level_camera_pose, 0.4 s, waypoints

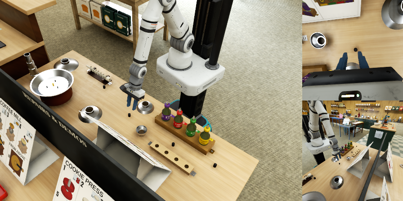R -87 1002 929, -17 97 -20, -77 0 64, 31. Camera 1086, 1 72 70, 100 -2 0
R478750482483597480423500564031

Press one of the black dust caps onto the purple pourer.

R476756483482596480425499566031
